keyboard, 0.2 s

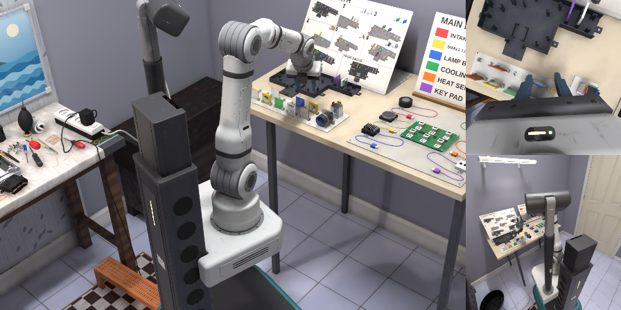R 182 1086 1937, 12 91 40, 96 0 -29, 44. Base. Camera 1968, -4 57 82, 100 7 0

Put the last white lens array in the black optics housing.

> a29 s22 e13
